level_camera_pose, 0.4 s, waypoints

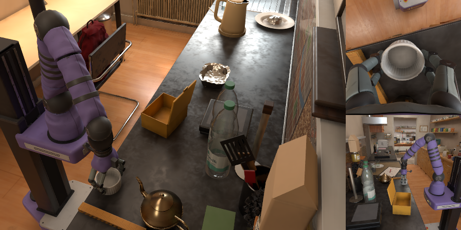R -203 899 666, 1 100 0, 53 0 85, 74, tips 19 -47 147, 18 43 147, -18 43 147, -18 -46 147. Camera 933, 2 66 75, 100 -3 0
R449725417501600500553500585074t500500500i500500500m500500500r500500500

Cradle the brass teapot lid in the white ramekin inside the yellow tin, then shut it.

R449721417500600500553500585060t500512500i500478497m500477497r500525497
